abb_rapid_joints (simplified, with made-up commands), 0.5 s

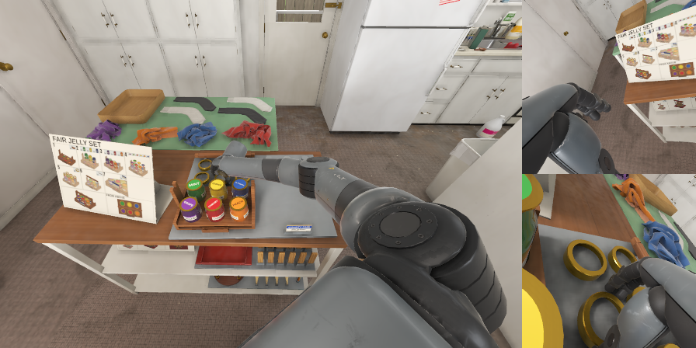R joints 49 38 -62 56 53 -34 24, 729 -253 29, -1 -1 -100, 98 19 -1, 80, tips 17 -1 124, 28 95 125, 6 95 125, -13 40 66. L joints -3 65 43 133 77 -103 25, 416 421 444, 0 0 -100, -100 0 0, 96, tips 17 13 122, 29 -106 123, 6 -107 125, -18 -107 121. Torso joints 737. Base. Head -35 46. Camera 117 -46 693, 57 -40 -72, -57 -82 0
T_ROB_R: MoveAbsJ [48.6,37.7,-62.0,55.7,52.9,-34.0,23.9], v10, fine, tool0;
T_ROB_R: g_MoveTo 79.9;
T_ROB_R: Set_thumb [16.8,-1.4,123.9];
T_ROB_R: Set_index [28.0,94.9,124.8];
T_ROB_R: Set_middle [5.6,95.2,124.5];
T_ROB_R: Set_ring [-13.1,40.4,66.4];
T_ROB_L: MoveAbsJ [-2.7,65.2,43.1,133.3,77.0,-103.2,24.6], v10, fine, tool0;
T_ROB_L: g_MoveTo 96.0;
T_ROB_L: Set_thumb [16.8,12.6,122.0];
T_ROB_L: Set_index [29.1,-106.0,123.5];
T_ROB_L: Set_middle [5.6,-106.9,124.6];
T_ROB_L: Set_ring [-18.0,-107.0,121.0];
Set_torso [737.2];
Set_base [0.0,0.0,0.0];
Set_head [-34.7,46.1];

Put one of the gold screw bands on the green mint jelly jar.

T_ROB_R: MoveAbsJ [48.6,37.5,-62.0,55.5,52.9,-34.0,23.9], v10, fine, tool0;
T_ROB_R: g_MoveTo 66.6;
T_ROB_R: Set_thumb [16.9,8.8,124.0];
T_ROB_R: Set_index [27.6,88.3,124.8];
T_ROB_R: Set_middle [5.6,87.9,124.5];
T_ROB_R: Set_ring [-13.1,40.4,65.4];
Set_head [-34.7,46.0];
